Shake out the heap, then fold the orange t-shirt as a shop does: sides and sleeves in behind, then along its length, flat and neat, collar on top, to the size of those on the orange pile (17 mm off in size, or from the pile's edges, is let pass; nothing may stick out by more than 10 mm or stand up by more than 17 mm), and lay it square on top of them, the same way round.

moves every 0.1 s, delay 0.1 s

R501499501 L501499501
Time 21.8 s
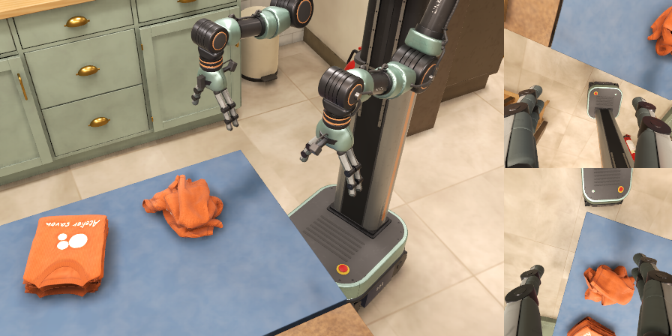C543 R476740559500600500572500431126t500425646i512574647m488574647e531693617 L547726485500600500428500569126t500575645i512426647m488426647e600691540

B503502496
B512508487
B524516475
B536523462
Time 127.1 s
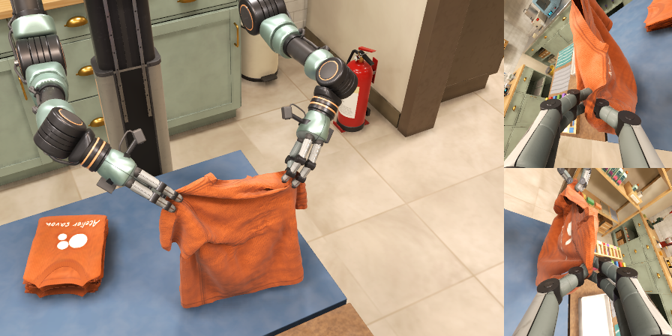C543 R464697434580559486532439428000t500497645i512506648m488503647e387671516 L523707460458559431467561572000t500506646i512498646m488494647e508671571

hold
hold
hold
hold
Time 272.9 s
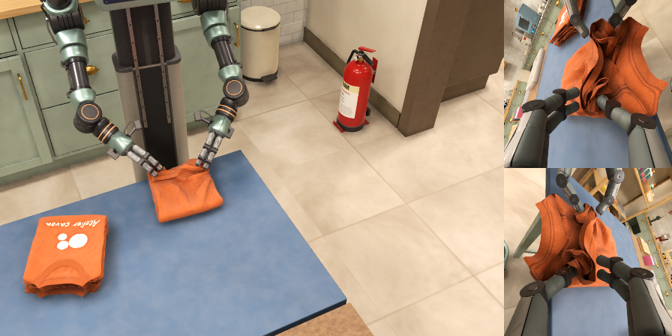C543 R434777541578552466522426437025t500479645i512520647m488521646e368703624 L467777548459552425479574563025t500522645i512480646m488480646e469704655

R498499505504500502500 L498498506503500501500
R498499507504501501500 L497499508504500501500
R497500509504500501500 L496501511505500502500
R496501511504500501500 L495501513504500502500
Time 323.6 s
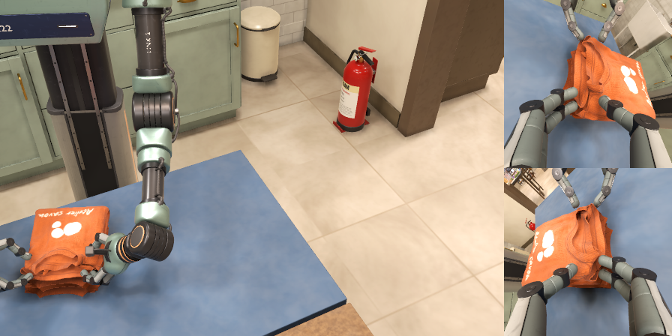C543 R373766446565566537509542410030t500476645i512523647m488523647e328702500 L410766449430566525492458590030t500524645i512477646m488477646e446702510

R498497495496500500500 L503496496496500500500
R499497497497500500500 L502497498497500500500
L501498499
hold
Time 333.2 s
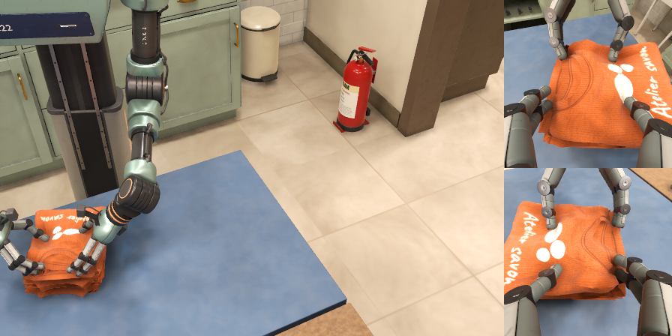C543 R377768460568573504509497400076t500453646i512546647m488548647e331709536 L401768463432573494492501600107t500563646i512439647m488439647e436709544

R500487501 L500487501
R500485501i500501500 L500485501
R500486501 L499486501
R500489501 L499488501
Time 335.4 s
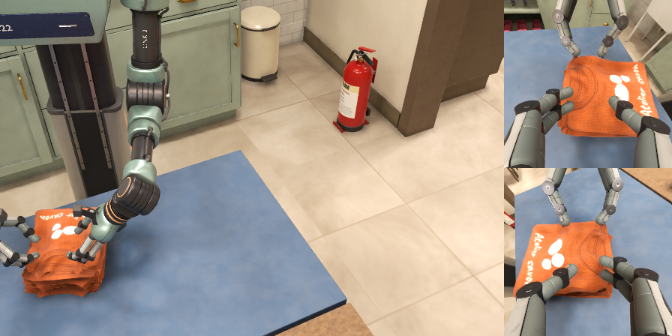C543 R377758454567573516509513401021t500482643i512520645m488520645e331709523 L403758456431573504491486599047t500536646i512472647m488473647e438708532

R499498494506500500500 L503498494505500501500t500493498i500508498m500508498
R499499494506500501500 L503499494505500501500t500496500i500501500m500501500
R499500494505500501500 L503500494506500500500t500498500
R500500494505500501500t500499500 L503500494506500500500i500498500
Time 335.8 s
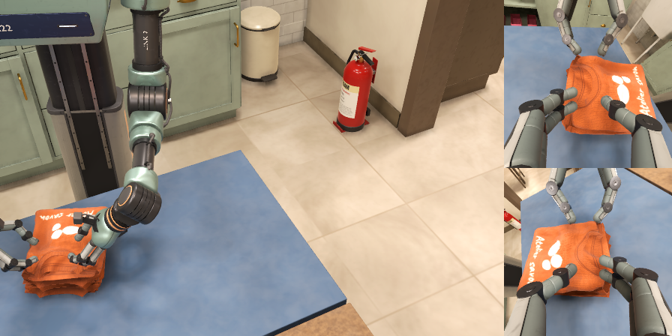C543 R377757451566571522509522403033t500475646i512525646m488524646e331707516 L404757454431571510491478597033t500527645i512477647m488477646e440707526

R499500494506500500500 L502500494506500500500i500499500
R500500494506500500500 L502501495505499501500
R499501495506500501500 L502501494505499501500
R500502495505500501500 L503501494506500500500
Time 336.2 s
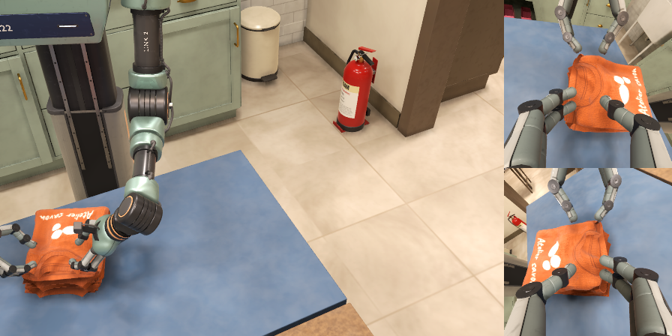C543 R377758448566569528509530405034t500474646i512525646m488524646e331706510 L405758451430570515491470595034t500526646i512475647m488475647e442706520

R500502494505500501500 L503501494506500500500
R499502494506500500500 L503502494506500501500
R499502495506500500500 L502503495505500501500
R499502495505500501500 L502503495505500500500
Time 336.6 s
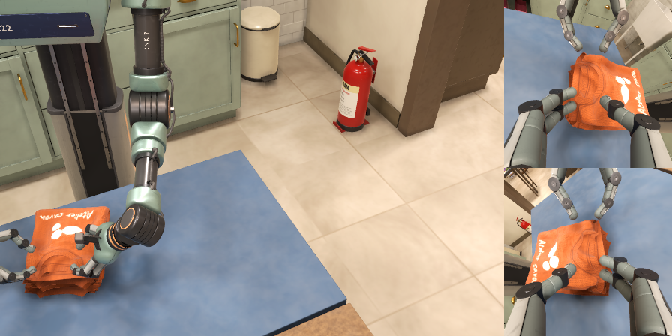C543 R377759446566567534508538408034t500474646i512525646m488524646e331703503 L406759448429567522491462592034t500526646i512475647m488475647e443703513

R499503495505500501500 L502503495505500500500
R499503496505500501500 L503503495505500500500
R499503496505500500500 L502503496505500500500
R500502497503500500500 L502502498503500500500
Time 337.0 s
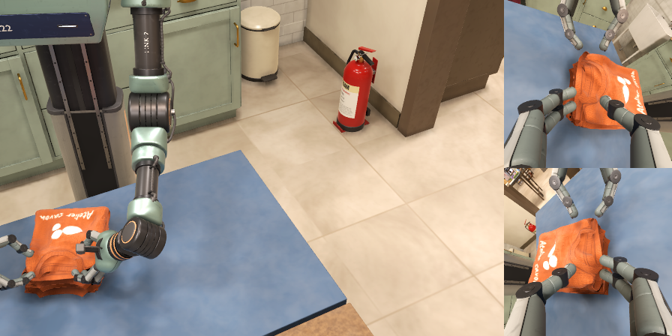C543 R376761443565565539508545411034t500474646i512525646m488524646e331700496 L407761446429565527492455589034t500526646i512475647m488475647e445700506

L501500499
L500499501500500500500
hold
hold
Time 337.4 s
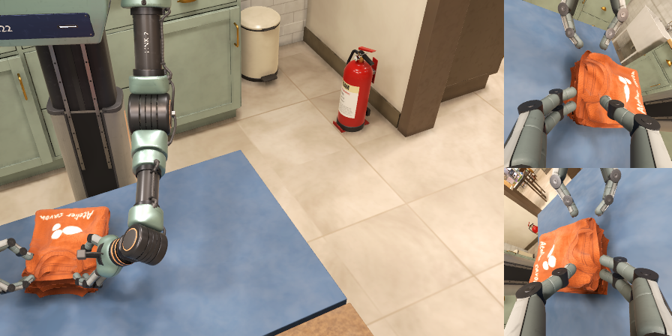C543 R376761443565564540508547412034t500474646i512525646m488524646e331699495 L408761445429565528492453588034t500526646i512475647m488475647e445700505

hold
hold
R500497503 L499497503
R500495506499500500500 L498495506499500500500
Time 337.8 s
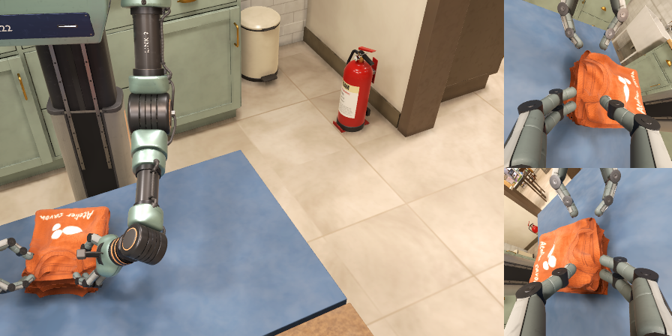C543 R376761443565565540508547412034t500474646i512525646m488524646e331699496 L408761445429565528492453588034t500526646i512475647m488475647e445700506

R500493511498500500500 L497493511498500500500
R500492514497500500500 L497492515497500500500
R500493515497500500500 L497492517497500500500
R500494515497500500500 L496494516496500500500
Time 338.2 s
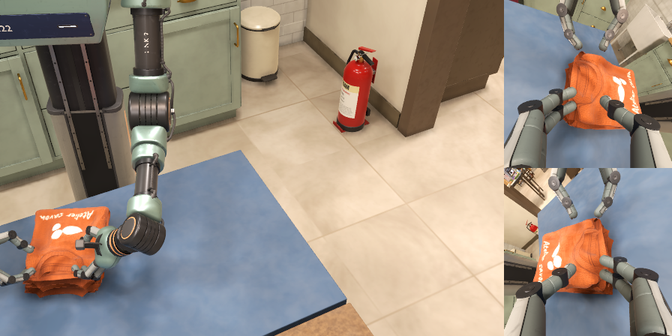C543 R376758447565566538508543410034t500474646i512525646m488524646e331703503 L406758450429566526492456590034t500526646i512475647m488475647e443704514

R500496515497500499500 L496496516496501500500
R501498516497500499500 L496497516497501500500
R500499516496500500500 L497498516497500500500
R500499516496500500500 L497499517497500500500
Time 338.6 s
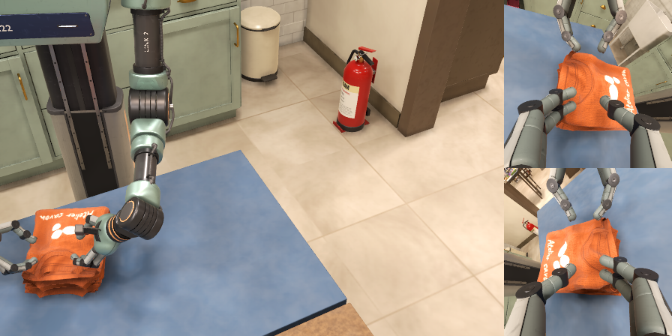C543 R376758453565568534508539408034t500474646i512525646m488524646e331706512 L405757457430567522492461592034t500526646i512475647m488475647e441707522

R500501516 L497502517497500500500
R500504515498500500500 L497504516
R499507513498500500500 L498508514498500500500
R499510512 L498510512498500500500
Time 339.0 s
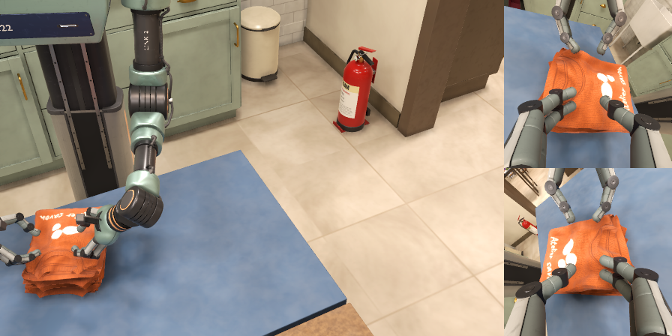C543 R376759459565569532508535407034t500474646i512525646m488524646e331708519 L404759463430568520492464593034t500526646i512475647m488475647e440708530

R499512507499500499500 L499512507
R500514504 L500514504
R500512501499500500500 L501512501
R500509500 L500508500
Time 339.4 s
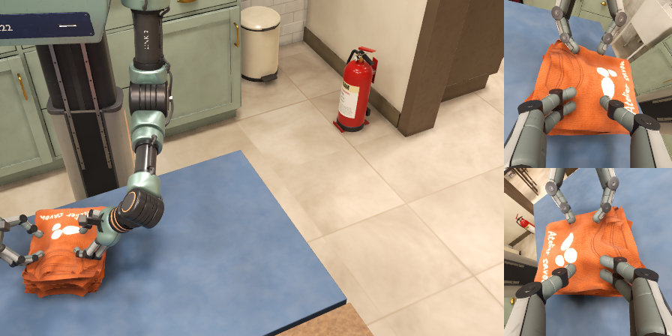C543 R376765461566569531508535407034t500474646i512525646m488524646e331708521 L404765465430568519492465593034t500526646i512475647m488475647e440708531

R500504500 L500504499
R500501500 L500501499499500500500
R500499499 L501500498
R500499498 L501500498
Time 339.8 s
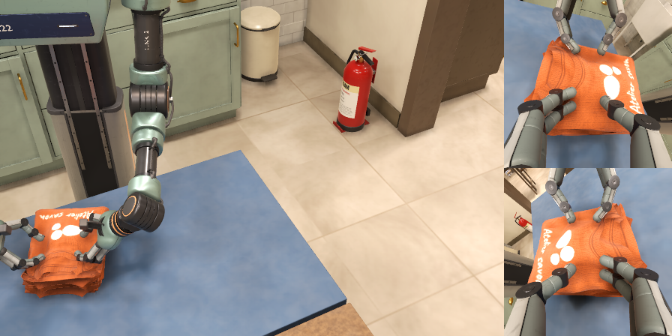C543 R376766461566569531508534406034t500474646i512525646m488524646e331708520 L404766464430568519492466594034t500526646i512475647m488475647e440708530

R500499497 L501499496
R500500497m500501500 L501499496
R500500498 L501499496
R500499498m500501501 L500499496
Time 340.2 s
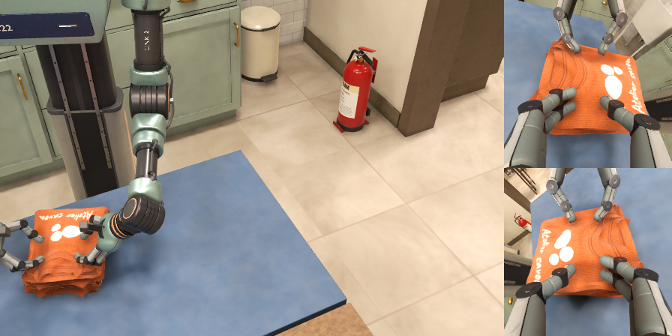C543 R376766459566569531508534406034t500474646i512525646m488524646e331708519 L404766462430568519492466594034t500526646i512475647m488475647e441708528

R500499498 L500499496
R500499498 L500499497
R500499498m500501500 L501499498
R500499499 L501499498
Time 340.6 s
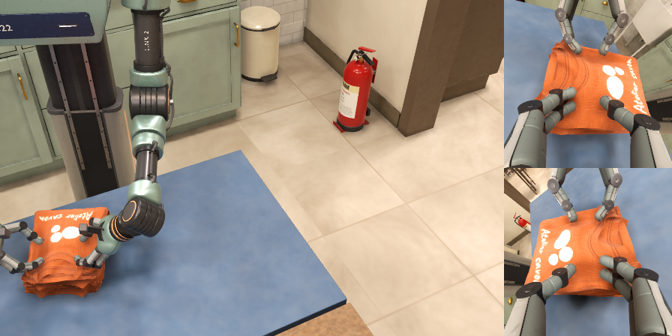C543 R376766458566569531508534406034t500474646i512525646m488525647e331708517 L404766460430568519492466594034t500526646i512475647m488475647e441708527

hold
Rm500502500
hold
hold
hold
hold
Lm500499500
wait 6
R500496501t500494500i500506500m500507500 L500496501t500506500i500494500m500493499
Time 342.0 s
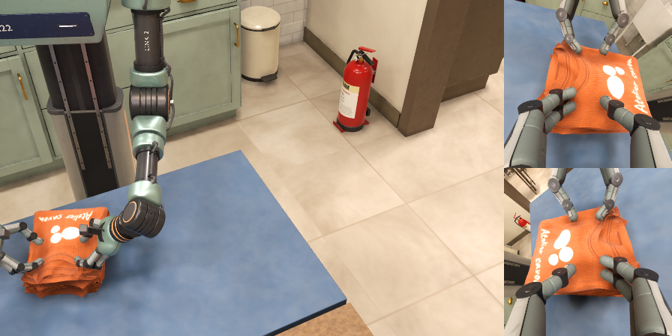C543 R376766458566569531508534406034t500474646i512525646m488525647e331708517 L404766460430568519492466594034t500526646i512475647m488475647e441708526

R500492501500500499500m500508500 L500493501499500501500m500491499
R500488501499501497500 L500488501499499502500
R499485501498501496500m500502500 L500485501498499503500m500498501
R499485501498501496500m500499500 L500484501497499504500m500501501
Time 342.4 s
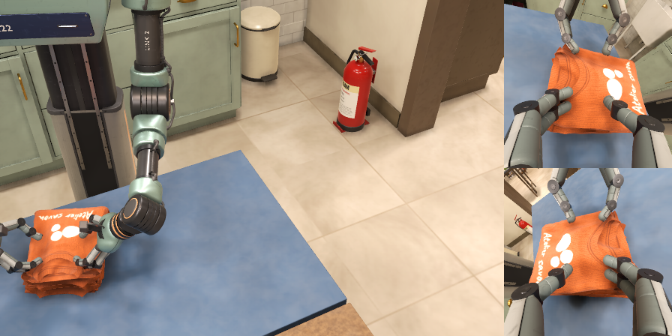C543 R376762458568567529508533406046t500468646i512530647m488532647e329708519 L404762460428567517492467594046t500532646i512470647m488467646e442708528

R499485501498502494500 L500486502496499505500
R500490503497502491500 L500490503495498507500
R501495504495502489500m500499500 L499495504493498510500m500501500
R503498506494502488500 L498498506492498511500
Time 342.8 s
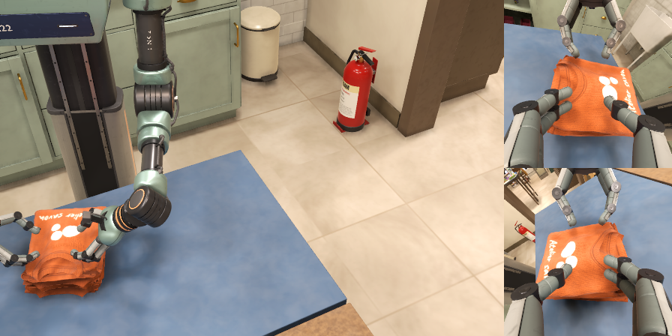C543 R376758458576560524509527404046t500468646i512531646m488531647e326709522 L404758460421561511493473596046t500532646i512469647m488469647e444709532

R505499508494502488500 L497499507492497511500
R506499510494503487500 L495499509492497512500
R506499511494503487500 L494499510492498512500
R506499511494502488500 L494500510492498511500
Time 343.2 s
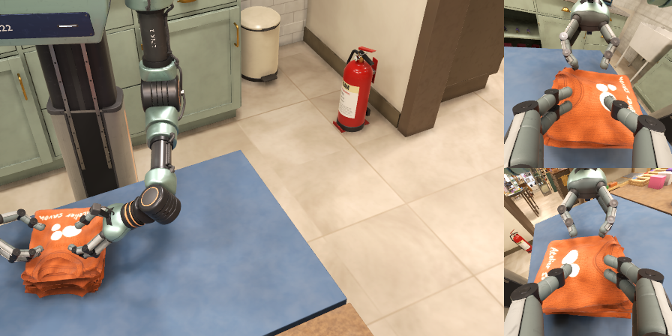C543 R379757462586547517510517402046t500468646i512531646m488531647e323709529 L402757463412547502493483598046t500532646i512469647m488469647e447709539

R506499510494502488500 L494500510492498511500
R506500509494502488500 L494500509492498511500
R505501509494502487500 L494501508492498511500
R505501508494502487500 L495501507492499511500
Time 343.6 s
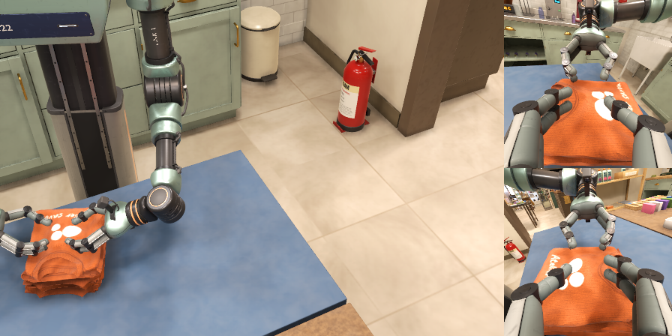C543 R382757465594533511509507401046t500468646i512531646m488531647e322709533 L399757466406533495492493599046t500532646i512469647m488469647e448710544

R504502507494501487500 L495502507492499512500
R504503506493500488500 L496503506492500511500
R503505506493499488500 L496505505491500511500
R503506506494499488500 L496506505491501511500
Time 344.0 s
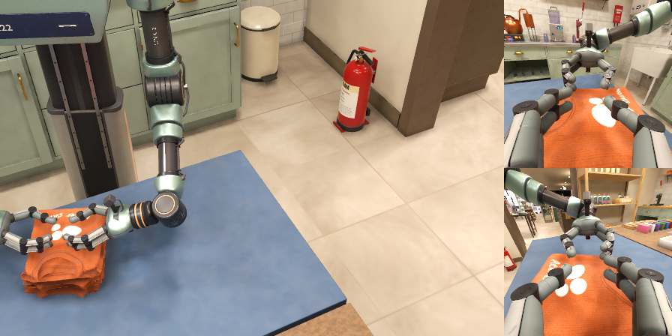C543 R383758467598516508509496400046t500468646i512531646m488531647e322709532 L397758469402516491492504600046t500532646i512469647m488469647e448709542

R503506506494499488500 L496506505492501511500
R503505505495500490500 L497505504494501509500
R502504504496500493500 L498504503495500506500
R500502502 L499502503497500503500
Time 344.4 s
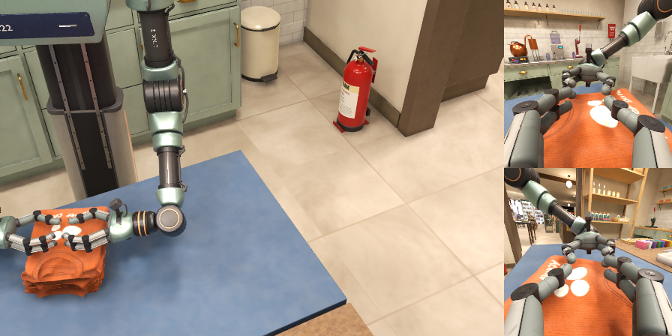C543 R384760469600503508508488401046t500468646i512531646m488531647e323709526 L396761470400503491491512599046t500532646i512469647m488469647e448709537

L499500502
hold
hold
R500501501 L500501501
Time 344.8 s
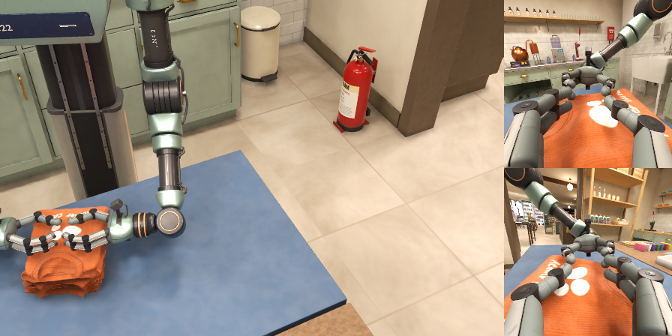C543 R384761469600502508508487401046t500468646i512531646m488531647e323709526 L396761470400502491491513599046t500532646i512469647m488469647e448709536

R500503501 L500503501
R501505501 L500505501
R501506501500500499500 L500507501
R500507501 L500508500
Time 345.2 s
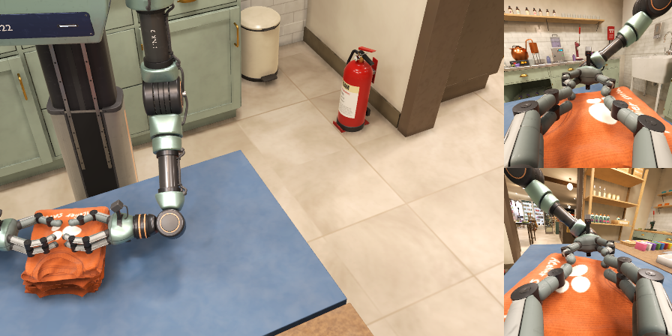C543 R385763469600502508508487401046t500468646i512531646m488531647e324709524 L396763470400502491491513599046t500532646i512469647m488469647e448709534

R500507501 L500507500
R500508501 L500507501
R500508501 L500507501
R500508501 L500507501
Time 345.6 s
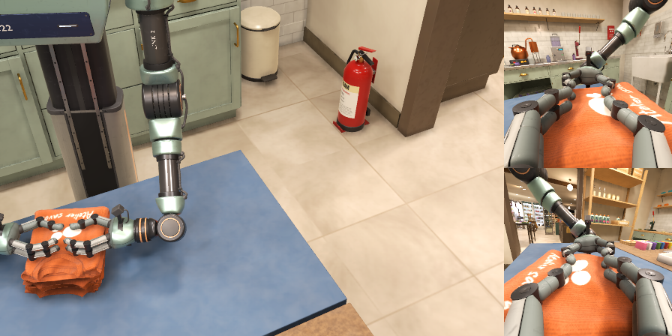C543 R384766469600501508508487401046t500468646i512531646m488531647e324708519 L396766470400502491491513599046t500532646i512469647m488469647e448708530

R500507500 L500507501
R500506501 L500506500
R500504501 L500505501
hold
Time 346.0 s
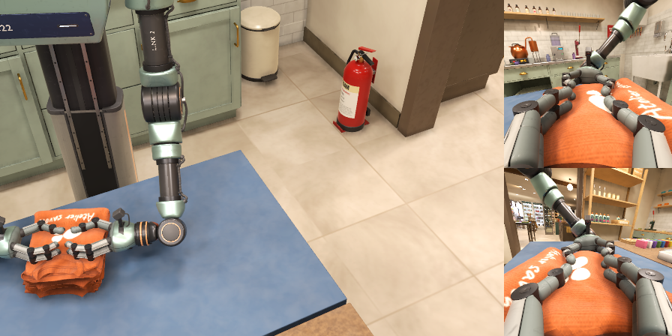C543 R385769469600501508508487401045t500468646i512531646m488531647e325707515 L396769470400502491491513599045t500532646i512469647m488469647e448708526

hold
hold
hold
Lt500499500
hold
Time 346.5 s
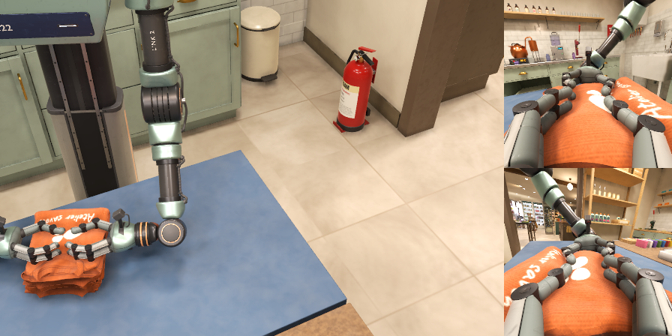C543 R385769469600501508508487401045t500468646i512531646m488531647e325707515 L396769470400502491491513599045t500531646i512469647m488469647e448708526

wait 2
R500497501499499500500t500501500 L500497501
R500495501 L500495500
R500492500 L500492500t500501500
R499490500 L500489501
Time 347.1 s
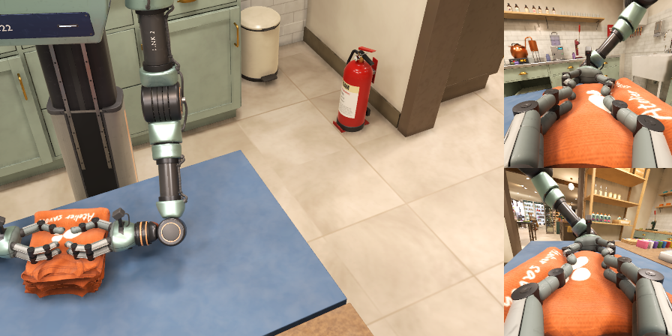C543 R385768469600502509509486401045t500469646i512531646m488531647e324708517 L396768470400502491491513599045t500531646i512469647m488469647e448708528

R499489501 L500488502
R499489503t500499500 L500488502
R500490505 L499490504
R500491507 L499491507
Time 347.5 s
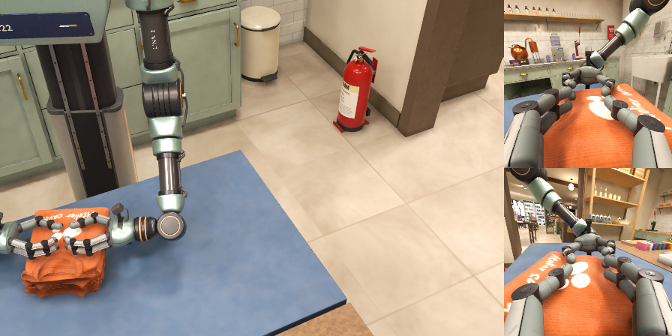C543 R384764470600502509509486401045t500468646i512531646m488531647e324709523 L396764470400502491491513599045t500532646i512469647m488469647e448709534

R499493509 L499493510
R499494511500500500500 L499494511
R499495511 L499496511
R499497511 L499497511
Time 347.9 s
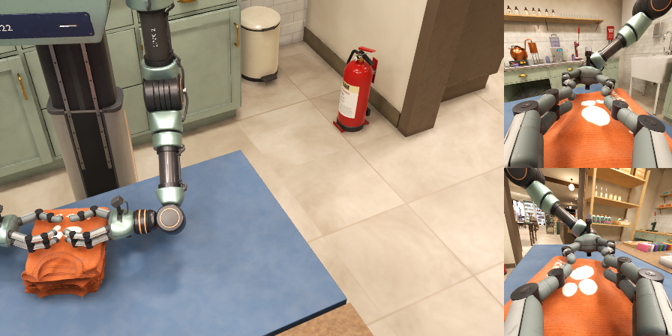C543 R384761474600502509509486401045t500468646i512531646m488531647e323709529 L396761475400502491491513599045t500532646i512469647m488469647e448709541

R499499511 L499498511
R499500511 L499500511
R499501512 L499501511
R499502511 L499502511
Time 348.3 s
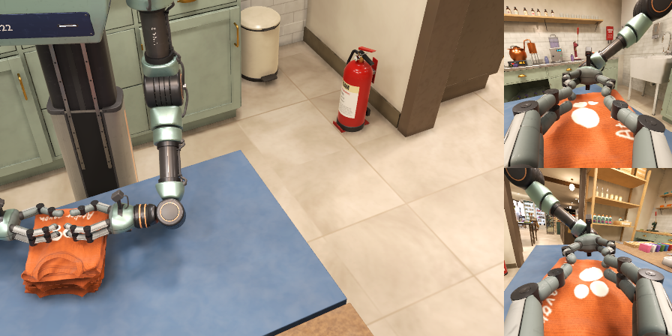C543 R384761478600502509509487401045t500468646i512531646m488531647e323709534 L395761478400502491491513599045t500532646i512469647m488469647e447710545

R499505509 L499505509
R499508506 L499507506
R499509503 L500509503
R500509502 L500510502
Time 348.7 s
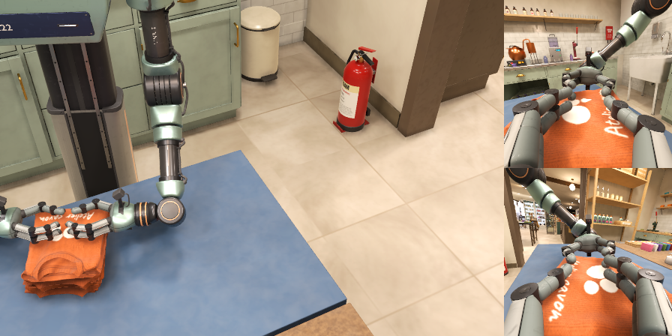C543 R383764480600502509509487401045t500468646i512531646m488531647e323709533 L395764481400502491491513599045t500532646i512469647m488469647e447710545

R500510501 L500510501
R500510501 L500510501
R500508501 L500508501
R500505501 L500505501
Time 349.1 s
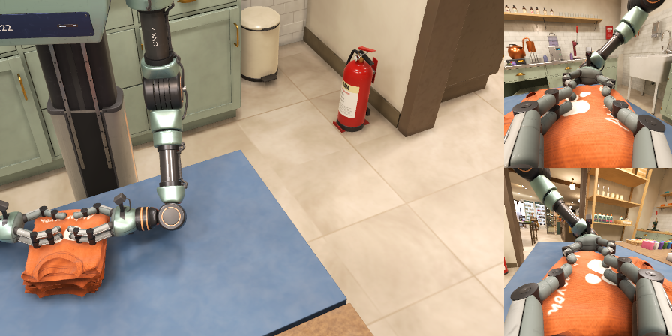C543 R383769480600501509509487401045t500468646i512531646m488531647e323709529 L395768481400501491491513599045t500532646i512469647m488469647e447709540

R500503501 L500503501
hold
hold
hold
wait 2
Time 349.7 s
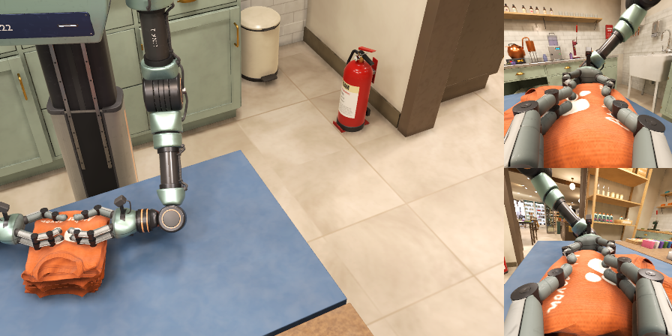C543 R383769480600502509509487401045t500468646i512531646m488531647e323709528 L395769481400502491491513599045t500532646i512469647m488469647e447709539

Rt500501500
R500500501 L499500501
R500501501 L499502501t500499500
R500502501 L500502501m500501500
R501502500 L500502501
R501501500500501500500
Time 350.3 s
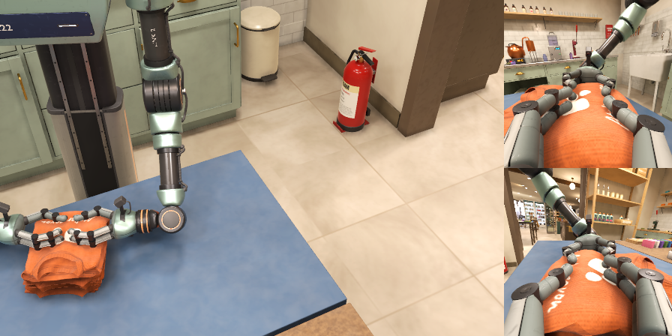C543 R383770480600502509509487401045t500469646i512531646m488531647e323709527 L395770481400502491491513599045t500531646i512469647m488470647e447709538

Rt500499500
Lt500501500
hold
L500500501
hold
